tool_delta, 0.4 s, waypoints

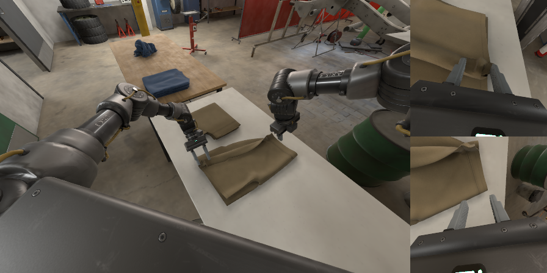R 368 492 396, 45 89 7, 75 -42 51, 45. L -8 631 336, 42 53 -74, -87 0 -49, 50. Base. Head 15 52. Camera 665, 0 79 61, 100 0 0

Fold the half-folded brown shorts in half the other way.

R500500500 L496500485500500500500 B500500500
